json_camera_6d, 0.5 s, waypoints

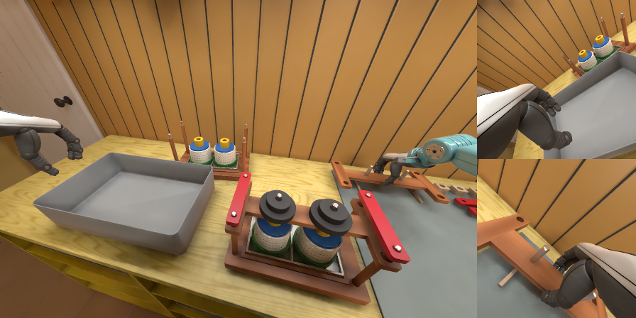R 546 71 604, 0 81 58, 23 -57 79, 43, tips 15 18 124, 22 75 125, 5 76 125. L -409 7 373, 0 81 59, 1 59 -81, 44, tips 15 -18 124, 21 -77 125, 4 -77 125. Base. Head -8 36. Camera 478, 0 -81 -59
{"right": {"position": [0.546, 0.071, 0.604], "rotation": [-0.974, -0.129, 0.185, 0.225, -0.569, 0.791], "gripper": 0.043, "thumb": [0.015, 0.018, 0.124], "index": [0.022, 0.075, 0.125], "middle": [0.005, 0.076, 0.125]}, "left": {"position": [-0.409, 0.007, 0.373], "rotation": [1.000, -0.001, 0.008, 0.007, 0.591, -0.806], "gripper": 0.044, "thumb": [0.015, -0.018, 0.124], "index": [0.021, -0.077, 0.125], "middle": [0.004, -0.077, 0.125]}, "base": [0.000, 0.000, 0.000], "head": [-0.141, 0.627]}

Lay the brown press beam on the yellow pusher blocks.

{"right": {"position": [0.386, -0.008, 0.511], "rotation": [-0.999, -0.028, 0.045, 0.053, -0.585, 0.809], "gripper": 0.028, "thumb": [0.018, 0.049, 0.116], "index": [0.020, 0.055, 0.120], "middle": [0.004, 0.065, 0.122]}, "left": {"position": [-0.410, 0.007, 0.373], "rotation": [1.000, -0.002, 0.008, 0.007, 0.592, -0.806], "gripper": 0.044, "thumb": [0.015, -0.017, 0.124], "index": [0.021, -0.077, 0.125], "middle": [0.004, -0.077, 0.125]}, "base": [0.000, 0.000, 0.000], "head": [-0.141, 0.627]}
